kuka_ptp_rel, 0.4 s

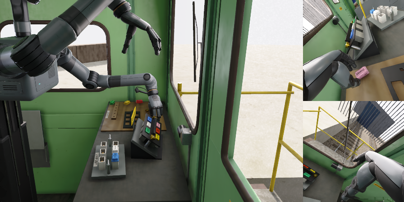R joints 80 65 -35 95 -108 100 -139, 561 -152 519, 0 0 -100, 100 0 0, 96, tips 17 -13 122, 29 106 123, 6 107 125, -18 107 121. L joints 23 38 -9 78 72 -78 -60, 590 318 64, -1 -1 -100, -43 90 0, 34, tips 16 -21 124, 26 -72 124, 6 -72 125, -13 -41 66. Torso joints 776. Base. Camera 655 -1095 639, -5 95 -31, 100 6 1

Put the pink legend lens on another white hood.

L: PTP_REL {A1 -1.96, A2 -0.93, A3 -0.77, A4 2.03, A5 -1.31, A6 1.64, A7 0.72}
L: GRIP(34.4)
